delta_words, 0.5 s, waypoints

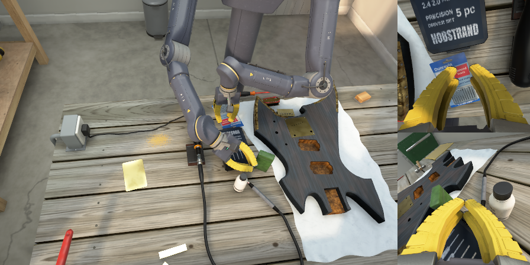R 234 838 421, 81 46 -37, -57 46 -68, 0. L 150 876 667, 2 98 -17, -99 0 -12, 26. Camera 903, 4 83 56, 100 -4 0

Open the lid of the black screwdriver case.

R left 1 down 4 near 1 open 1 L down 2 close 2
